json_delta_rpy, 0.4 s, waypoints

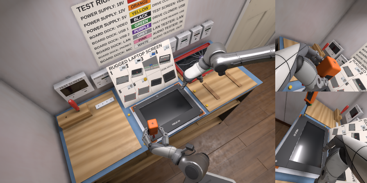R 676 -135 962, 0 -14 -99, 28 95 -14, 71, tips 9 -10 133, 16 107 136, 6 47 80, -11 43 72. L 550 190 1011, 93 -25 -28, -26 -97 0, 35, tips 14 -23 134, 26 -75 135, 7 -76 135, -10 -76 131. Base. Camera 339 298 1726, 51 -17 -85, -46 -88 -10

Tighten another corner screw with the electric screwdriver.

{"right": {"position": {"x": 0.3, "y": 0.0, "z": 0.0}, "rotation": {"roll": -0.1, "pitch": 0.0, "yaw": 0.0}, "thumb": {"thumb_x": 0.1, "thumb_y": -0.1, "thumb_z": 0.2}, "index": {"index_x": 0.0, "index_y": 4.5, "index_z": -1.8}, "middle": {"middle_x": 0.0, "middle_y": 0.0, "middle_z": 0.1}, "ring": {"ring_x": 0.0, "ring_y": 0.0, "ring_z": 0.1}}, "left": {"position": {"x": 1.3, "y": 0.1, "z": -11.5}, "rotation": {"roll": 0.1, "pitch": 0.5, "yaw": 0.1}, "grip": 0.20, "thumb": {"thumb_x": 3.6, "thumb_y": -43.8, "thumb_z": -17.7}, "index": {"index_x": -3.1, "index_y": 24.0, "index_z": -8.1}, "middle": {"middle_x": -1.0, "middle_y": 13.0, "middle_z": -4.3}, "ring": {"ring_x": -0.4, "ring_y": 6.5, "ring_z": -1.4}}, "base": {"forward": -0.1, "left": 0.1, "turn_left": 0.0}}
